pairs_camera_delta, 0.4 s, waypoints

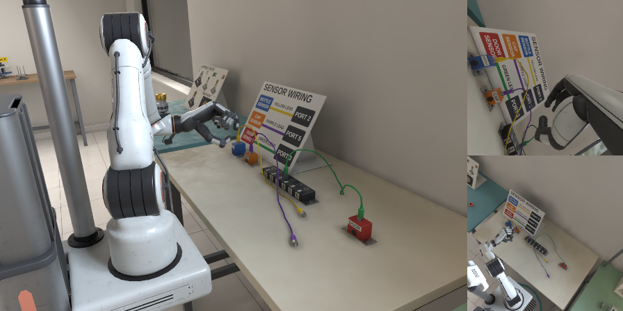R 7 -73 1271, 87 50 -2, 47 -81 34, 12, tips 24 43 155, 24 91 157, 9 61 105, -14 57 93, -30 56 84. Base. Camera 529, -4 -93 -35

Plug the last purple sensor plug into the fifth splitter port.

position x=+21 y=+28 z=-77 rotation rx=+17.4 ry=+18.6 rz=+5.9 grip=+1 thumb thumb_x=+0 thumb_y=+0 thumb_z=+0 index index_x=+0 index_y=+0 index_z=+0 middle middle_x=+0 middle_y=+0 middle_z=+0 ring ring_x=+0 ring_y=+0 ring_z=+0 little little_x=+0 little_y=+0 little_z=+0 | base forward=+0 left=+0 turn_left=+0.0
